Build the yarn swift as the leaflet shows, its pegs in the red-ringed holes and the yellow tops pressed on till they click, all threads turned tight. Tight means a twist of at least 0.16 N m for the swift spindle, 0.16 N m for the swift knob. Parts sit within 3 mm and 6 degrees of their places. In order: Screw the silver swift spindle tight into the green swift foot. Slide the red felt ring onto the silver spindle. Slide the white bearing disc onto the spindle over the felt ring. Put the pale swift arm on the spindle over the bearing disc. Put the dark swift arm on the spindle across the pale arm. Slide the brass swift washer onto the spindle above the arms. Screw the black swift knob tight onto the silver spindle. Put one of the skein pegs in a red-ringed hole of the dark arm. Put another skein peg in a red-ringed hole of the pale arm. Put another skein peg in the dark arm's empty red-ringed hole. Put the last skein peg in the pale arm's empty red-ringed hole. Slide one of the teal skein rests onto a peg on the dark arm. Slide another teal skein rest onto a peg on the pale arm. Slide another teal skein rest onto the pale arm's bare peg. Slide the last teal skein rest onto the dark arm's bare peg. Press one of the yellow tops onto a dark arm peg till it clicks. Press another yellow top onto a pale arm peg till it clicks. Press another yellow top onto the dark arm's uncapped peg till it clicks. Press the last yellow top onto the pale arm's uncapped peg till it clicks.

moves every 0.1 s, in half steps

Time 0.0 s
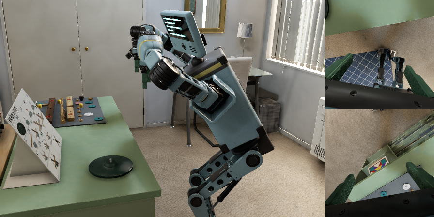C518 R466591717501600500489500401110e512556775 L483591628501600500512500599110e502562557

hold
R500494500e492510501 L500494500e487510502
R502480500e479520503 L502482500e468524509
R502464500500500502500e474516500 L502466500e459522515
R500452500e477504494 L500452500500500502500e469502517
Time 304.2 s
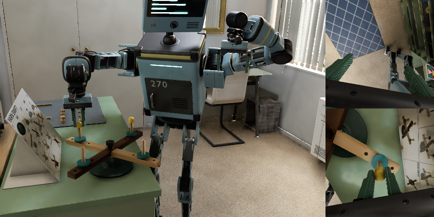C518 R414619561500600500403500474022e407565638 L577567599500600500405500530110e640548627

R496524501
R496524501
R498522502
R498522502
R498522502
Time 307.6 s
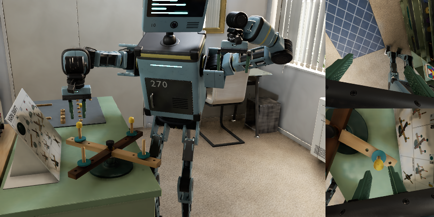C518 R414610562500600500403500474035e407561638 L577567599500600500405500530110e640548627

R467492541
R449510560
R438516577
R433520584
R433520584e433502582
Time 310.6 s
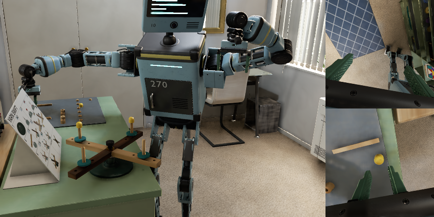C518 R316643687501600500404501474035e374577735 L577567599500600500405500530110e640548627

R492522509
R498514502
hold
hold
hold
R505504485
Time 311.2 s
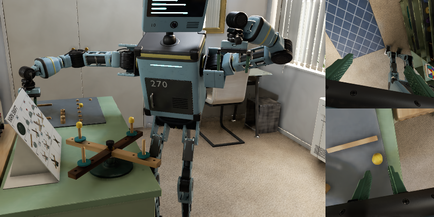C518 R315645687500600500404500474035e374577734 L577567599500600500405500530110e640548627

R509512473
R509526473
R505538483
R503534492
R501522496500500500476
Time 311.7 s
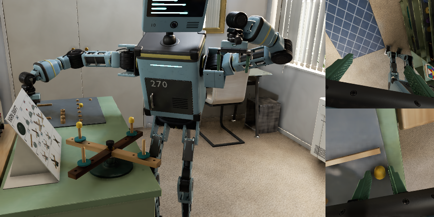C518 R317652682500600500404500474035e373577730 L577567599500600500405500530110e640548627

R500512500
R500506500
hold
hold
R500488500
R502470500
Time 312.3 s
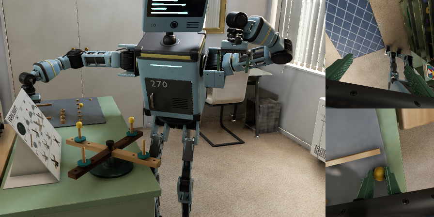C518 R317651682500600500404500474023e373577730 L577567599500600500405500530110e640548627

R507454493
R517452485
R536464466500500500500
R553478450
R566482436500500500500
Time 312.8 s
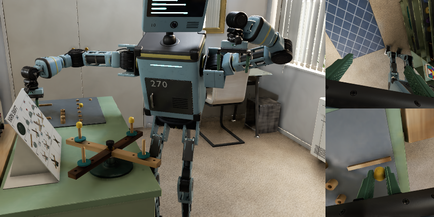C518 R324643675500600500403500474023e373576733 L577567599500600500405500530110e640548627

R573480429
R578480426
R578480426
R578480424
R578480426
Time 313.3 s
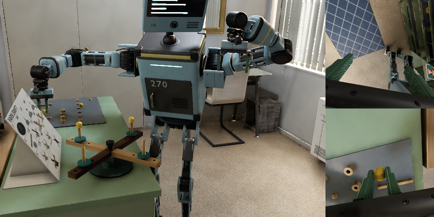C518 R344637655500600500403500474023e372575727 L577567599500600500405500530110e640548627

R578480426
R578480426
R578480426e490486441
R576480426e493480434
R576478426
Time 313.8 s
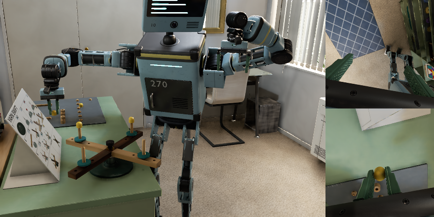C518 R367631633500600501403500474023e369572712 L577567599500600500405500530110e640548627

R578480426
R578478426
R578480426
R578480426
R578482426e520476416
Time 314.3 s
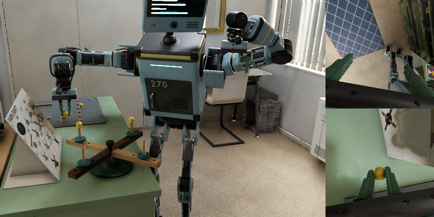C518 R385626615500600501403500474023e371568690 L577567599500600500405500530110e640548627

R578480426
R578478426498500500500
R577484428
R578478426
R575480428
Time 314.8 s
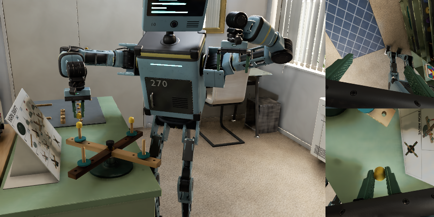C518 R406621595500600501403500474023e380563667 L577567599500600500405500530110e640547628

R575480428e555482418
R578480426
R578478426
R577478428
R575482430
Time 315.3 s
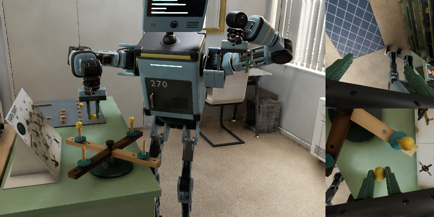C518 R427615576500600501403500474023e397560646 L577567599500600500405500530110e640548627

R565484438
R554486448
R537490464
R522494477
R510496490
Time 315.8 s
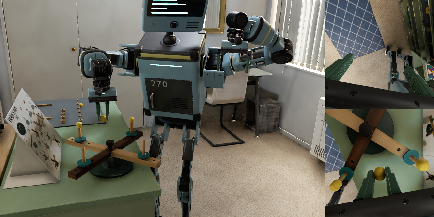C518 R439612563500600500403500474023e412560635 L577567599500600500405500530110e640548627

hold
hold
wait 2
B501501499
B505505497
B511510493
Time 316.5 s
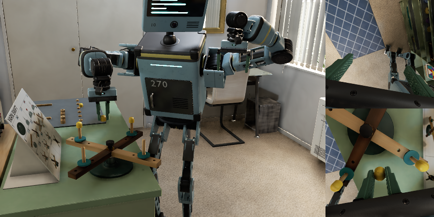C518 R439612562500600500403500474023e413560634 L577567598500600500405500530110e640548626

B516515489
B522520485
B526524482
B531528479
B534530477
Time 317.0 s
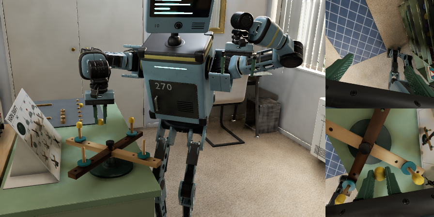C518 R438612552500600500402500480023e416560626 L578567580500600500407500536110e643548604

B536533475
B538535474
B540536473
B541536473
B540536473
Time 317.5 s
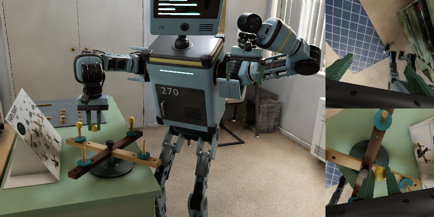C518 R435612533500600500400500490023e420559610 L577567546500600500411500545110e644548567

B539535474
R500500502 B536533475
B533530477
B530527480
B526523483
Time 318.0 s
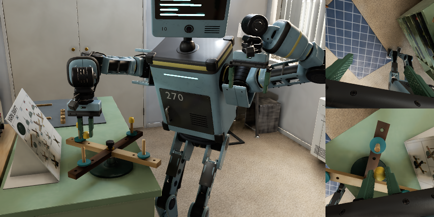C518 R431612518500600500400500499023e423560596 L573567519500600500415500553110e642548532

B521519486
B515515489
B510509493
B505504496
hold
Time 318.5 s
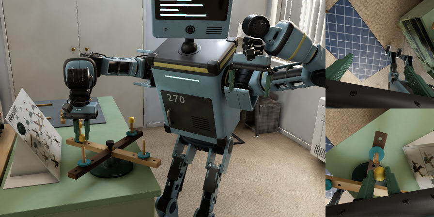C518 R429612513500600500400500502023e424560590 L571567509500600500417500556110e640548519

hold
hold
hold
hold
hold
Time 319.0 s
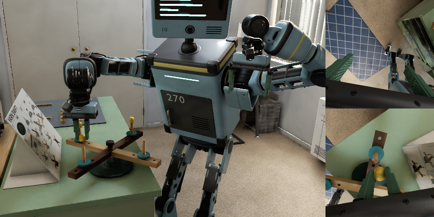C518 R429612514500600500400500502023e424560590 L571567510500600500417500555110e640548519

hold
hold
R501500492
R503500482
R506504475
R507508473
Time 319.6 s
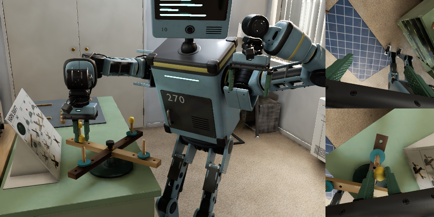C518 R430612510500600500400500502023e427560587 L571567510500600500417500555110e640548519

R505514483
R501514492
R500512498
R500508500
R500506502
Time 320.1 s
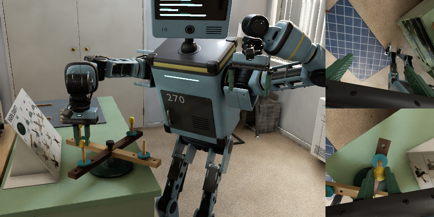C518 R430615508500600500400500502023e429562585 L571567510500600500417500555110e640548519

R500506502
R500514502
R500522500
R498526498
R499524496
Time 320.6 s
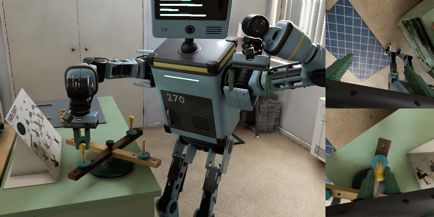C518 R430620508500600500400500502023e428564585 L571567510500600500417500555110e640548519

R499522496
R499522496
R498522498
R498522500
R498522502
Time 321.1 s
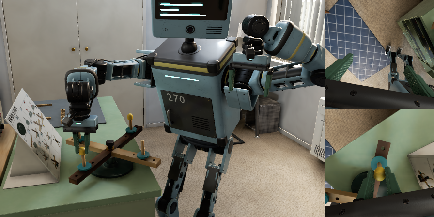C518 R430622507500600499400500502023e429566584 L572567510500600500417500555110e640548519

R500518502
R500510502
R499502504
R501492504
R501482506
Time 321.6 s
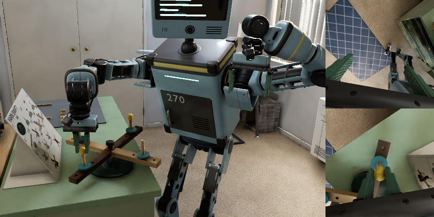C518 R430622507500600500400500502023e429565584 L571567510500600500417500555110e640548519

R503478507
R501478504
R502484500
R500490500
hold
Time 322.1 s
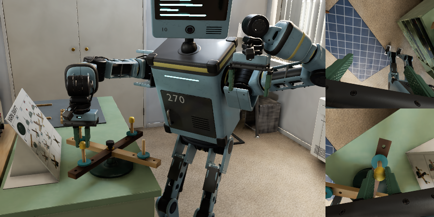C518 R430617508500600500400500502023e428563585 L571567510500600500417500555110e640548519

hold
R500500500
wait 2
R500498500
R500494500
R500494500
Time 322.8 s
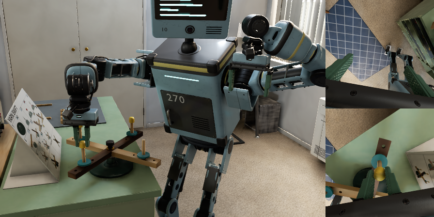C518 R430616508500600500400500502023e428562585 L571567510500600500417500555110e640548519

R500496500
R500498500
hold
hold
R500490500
R501482504
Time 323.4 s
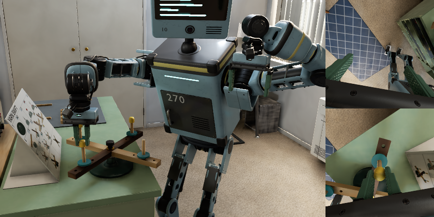C518 R430615508500600500400500502023e428562585 L571567510500600500417500555110e640548519

R502484514
R500492524
R498496524
R499500516
hold
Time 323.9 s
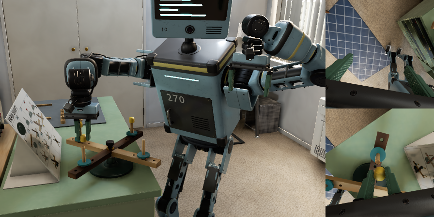C518 R430612513500600500400500502023e424560590 L571567510500600500417500555110e640548519

hold
R500500500
hold
R500500500
R499500492
R500500486
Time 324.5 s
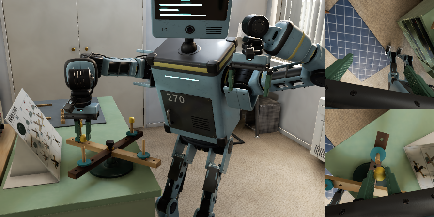C518 R430612513500600500400500502023e425560589 L571567510500600500417500555110e640548519

R501504480
R500508478
R499512484
R499512492
R500510498
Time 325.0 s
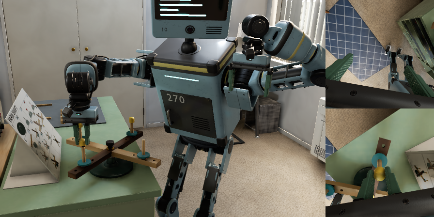C518 R430615508500600500400500502023e429562585 L571567510500600500417500555110e640548519

R500508500
R500506502
R500508502
R500514502
R500522500
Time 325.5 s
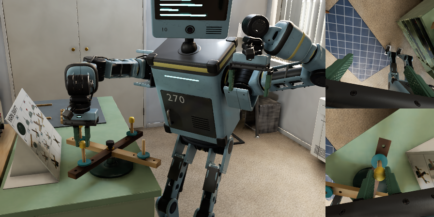C518 R430617509500600500400500502023e428563585 L571567510500600500417500555110e640548519

R498526498
R499526496
R499524496
R499522496
R498524498
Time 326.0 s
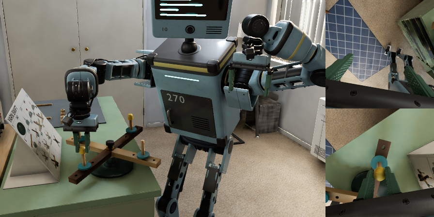C518 R430622508500600500400500502023e428566585 L571567510500600500417500555110e640548519

R500524500
R500522502
hold
R500512502
R499502504
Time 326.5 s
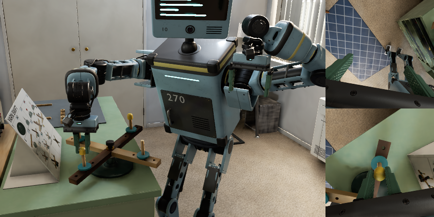C518 R430622508500600500400500502023e428566584 L572567510500600500417500555110e640548519

R499492504
R501484504
R501480504
R501478504
R502482502
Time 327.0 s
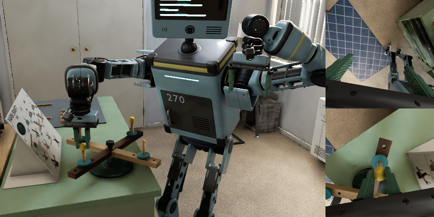C518 R430618509500600500400500502023e428564585 L571567510500600500417500555110e640548519

R500488500
hold
hold
hold
R500504500
R500506500
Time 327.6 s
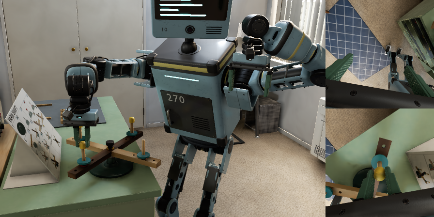C518 R430617509500600500400500502023e428563585 L571567510500600500417500555110e640548519

R500508500
R500506500500500500513
hold
R500502500
hold
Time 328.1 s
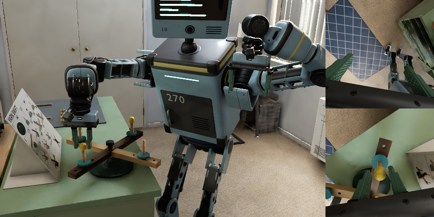C518 R430618509500600500400500502036e428564585 L571567510500600500417500555110e640548519

hold
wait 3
R500486500
R500468502
R499450506
R497446516
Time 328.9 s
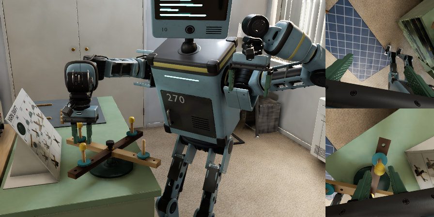C518 R430614509500600500400500502036e428561586 L571567510500600500417500555110e640548519

R492462537
R484488560
R478502583e434490580
R475504599e431490594
R473504607
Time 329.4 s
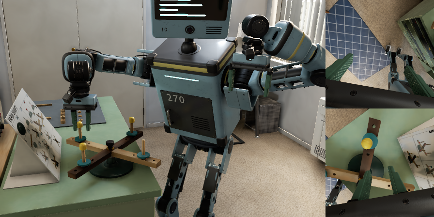C518 R426608527500600500400500502036e414557603 L571567510500600500417500556110e640548519

R473504611
R471502609
R471504609
R473506609
R473506609
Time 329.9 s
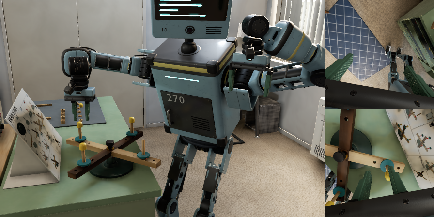C518 R420609553500600500400500502036e402559631 L571567510500600500417499555110e640548519

R473508609
R471512609e491516612
R472516607e499516613
R472518607
R473522607
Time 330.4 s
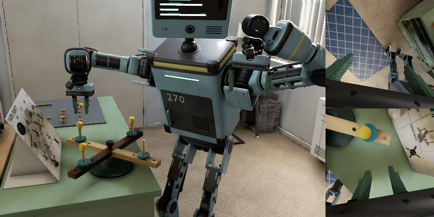C518 R413612582500600499400500502036e400564661 L571567510500600500417500555110e640548519

R474520605
R473520607
R473520607
R472520607
R472520607
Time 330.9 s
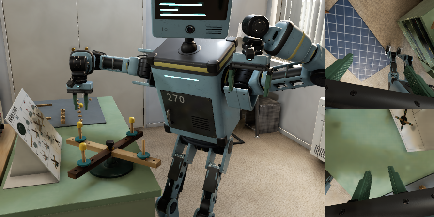C518 R405618614500600500400500502036e410573690 L571567510500600500417499555110e640548519

R473520607e564538590
R474520605e569540581
R473520607e571534573
R474520605e574526567
R474522605e575512560
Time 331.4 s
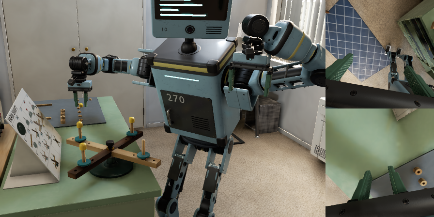C518 R399622639500600499400500502036e429583711 L571567510500600500417500555110e640548519

R473520607e570502551
R473518607e571504547
R472518605e565506537
R473522607e560508531
R473520607e551508523
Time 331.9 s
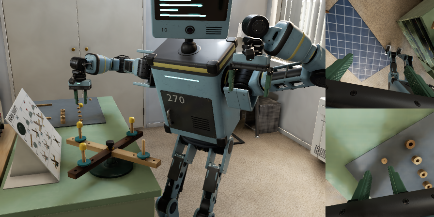C518 R391628671500600499400500502036e447584723 L571567510500600500417500555110e640548519

R473520607e542504517
R472520605e536502514
R473520607e531500511
R473520607e521500508
R474520605e513502504
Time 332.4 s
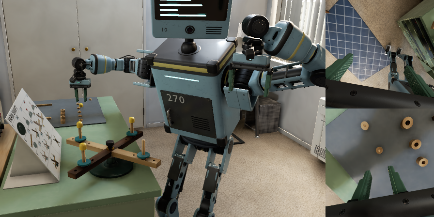C518 R385633697500600499400501502036e456585726 L571567510500600500417500555110e640548519

R474520605e502504500
R474520605e496498499
R472520605e489498496
R475518601e483500493
R476518591502500500500
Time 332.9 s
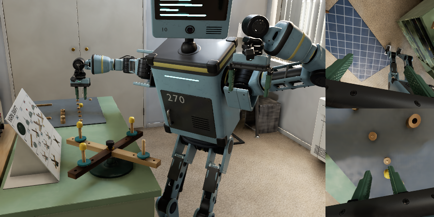C518 R378639728500600499400500502036e454585726 L571567510500600500417500555110e640548519

R480516572
R485518550
R492522525
R496522510
R498514502
